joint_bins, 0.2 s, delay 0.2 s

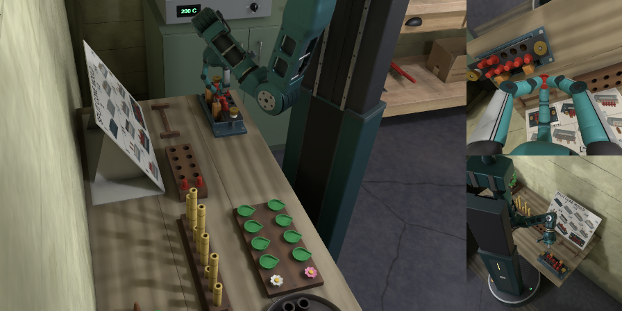R joints 86 4 116 -41 -109 -116, 43 -314 979, 1 1 -100, 98 20 1, 8, tips 0 -12 152, 11 6 152, -11 6 152. Torso joints 811. Base. Camera 910 544 1741, -57 -51 -64, -70 71 6

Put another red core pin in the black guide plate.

147 144 104 127 129 138 0 128 128 128 128 128 128 128 128 128 128 128 128 128
